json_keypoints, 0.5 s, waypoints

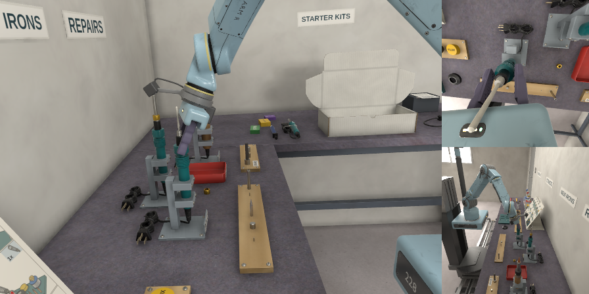R 540 -320 198, 41 10 -90, 26 -97 1, 37. Base. Camera 411 347 404, 6 -95 -31, -100 -4 -7
{"arm": {"points": [490.1, -332.8, 306.9, 532.3, -292.6, 198.2, 547.3, -348.1, 198.7]}, "base": [0.0, 0.0, 0.000]}

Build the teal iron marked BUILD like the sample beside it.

{"arm": {"points": [538.5, -357.9, 306.3, 525.6, -301.3, 197.4, 580.8, -317.5, 197.7]}, "base": [0.0, -0.1, 0.000]}
